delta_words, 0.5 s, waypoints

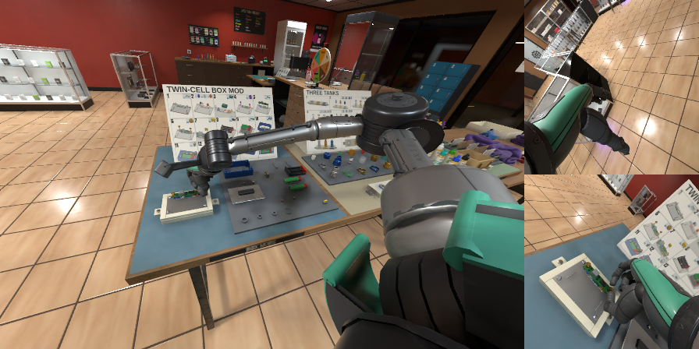R -157 364 396, -4 100 4, -61 -5 79, 4, tips 17 34 106, 20 60 108, 6 44 72, -10 40 65, -21 40 59. L -543 102 -3, 0 100 0, 95 0 -31, 96, tips 15 12 123, 21 -106 124, 4 -106 125, -13 -107 122, -28 -104 102. Base. Head -40 30. Camera 400, 5 59 81, 100 -9 0

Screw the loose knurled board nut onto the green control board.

R right 0 tipaway 0 close 3t496508499i503489498m500500499r500500500l500500500 L right 0 B500500500
